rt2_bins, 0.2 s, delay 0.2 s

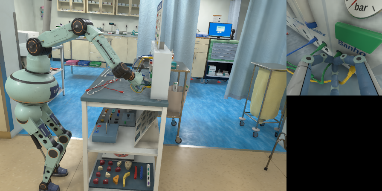R 712 -78 930, 68 57 -47, 34 -80 -49, 1, tips 0 -9 134, 5 3 130, -8 7 135. Base. Camera 667 -1475 1336, 2 94 -33, 100 1 7

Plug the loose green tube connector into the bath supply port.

0 127 128 128 129 128 128 255 128 128 128 128 128 128 128 128 128 128 128 128
